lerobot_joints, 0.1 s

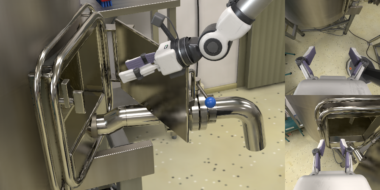R joints 144 40 110 -43 27 -9, 674 -389 1180, 89 23 -39, 27 -96 3, 46. L joints 158 37 123 56 -14 55, 545 268 1191, 53 -55 -64, -75 -66 -5, 96. Torso joints 767. Camera 161 429 1687, 44 -74 -51, -88 -48 -5
{"right_j1.pos": 144.1, "right_j2.pos": 39.9, "right_j3.pos": 109.8, "right_j4.pos": -43.4, "right_j5.pos": 27.2, "right_j6.pos": -8.7, "right_grip.pos": 48, "left_j1.pos": 158.1, "left_j2.pos": 37.4, "left_j3.pos": 123.4, "left_j4.pos": 55.7, "left_j5.pos": -13.9, "left_j6.pos": 54.6, "left_grip.pos": 100, "t1.pos": 766.8}

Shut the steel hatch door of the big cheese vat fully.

{"right_j1.pos": 150.7, "right_j2.pos": 45.2, "right_j3.pos": 108.6, "right_j4.pos": -43.2, "right_j5.pos": 12.8, "right_j6.pos": -12.9, "right_grip.pos": 48, "left_j1.pos": 158.2, "left_j2.pos": 37.3, "left_j3.pos": 123.4, "left_j4.pos": 55.8, "left_j5.pos": -13.8, "left_j6.pos": 54.6, "left_grip.pos": 100, "t1.pos": 766.8}
